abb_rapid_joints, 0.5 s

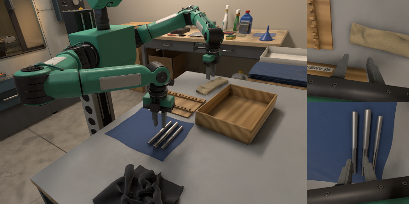R joints 102 59 -103 110 -85 86 -45, 545 -311 65, 0 0 -100, 100 10 0, 23. L joints 111 31 -111 93 108 -79 43, 622 142 110, 0 0 -100, 25 97 0, 40. Torso joints 501. Base. Camera 858 -877 514, -45 76 -48, 87 48 -6
T_ROB_R: MoveAbsJ [101.8,58.7,-102.7,110.0,-85.4,85.7,-45.0], vmax, fine, tool0;
T_ROB_R: g_MoveTo 22.9;
T_ROB_L: MoveAbsJ [111.1,30.8,-111.2,92.8,107.5,-79.3,42.6], vmax, fine, tool0;
T_ROB_L: g_MoveTo 40.1;
Set_torso [501.0];
Set_base [0.0,0.0,0.0];

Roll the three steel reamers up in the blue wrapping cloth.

T_ROB_R: MoveAbsJ [101.6,59.7,-102.2,106.8,-85.2,86.3,-67.6], vmax, fine, tool0;
T_ROB_R: g_MoveTo 23.4;
T_ROB_L: MoveAbsJ [110.1,18.7,-109.8,87.9,109.7,-77.9,51.9], vmax, fine, tool0;
Set_torso [501.9];
Set_base [-0.1,0.2,0.0];
